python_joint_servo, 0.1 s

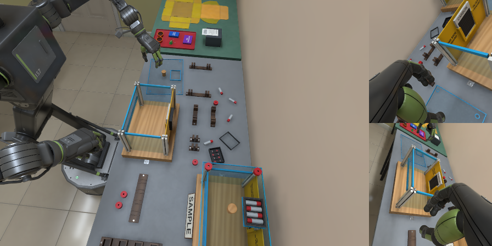R joints 75 85 -61 109 121 -71 -43, 393 -323 311, 3 8 -100, 42 90 9, 25, tips 15 27 124, 24 66 125, 6 67 125, -10 40 66, -21 39 60. L joints 100 66 -106 118 70 -47 33, 476 224 219, 3 -1 -100, -89 46 -3, 59, tips 15 -10 124, 24 -83 125, 6 -84 125, -10 -40 66, -22 -39 59. Torso joints 453. Base. Camera 701 -570 892, -3 55 -83, 100 9 3
right.servo_j([1.306, 1.490, -1.071, 1.896, 2.118, -1.247, -0.751])
right.gripper.move(0.025)
right.move_thumb(0.015, 0.027, 0.124)
right.move_index(0.024, 0.066, 0.125)
right.move_middle(0.006, 0.067, 0.125)
right.move_ring(-0.010, 0.040, 0.066)
right.move_little(-0.021, 0.039, 0.060)
left.servo_j([1.747, 1.155, -1.852, 2.056, 1.224, -0.826, 0.573])
left.gripper.move(0.059)
left.move_thumb(0.015, -0.010, 0.124)
left.move_index(0.024, -0.083, 0.125)
left.move_middle(0.006, -0.084, 0.125)
left.move_ring(-0.010, -0.040, 0.066)
left.move_little(-0.022, -0.039, 0.059)
torso.move(0.453)
base.move(0.000, 0.000, 0.000)

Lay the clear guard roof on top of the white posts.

right.servo_j([1.307, 1.488, -1.071, 1.895, 2.117, -1.249, -0.750])
right.move_thumb(0.015, 0.026, 0.124)
left.servo_j([1.725, 1.233, -1.847, 1.905, 1.500, -0.765, 0.113])
left.move_index(0.024, -0.084, 0.125)
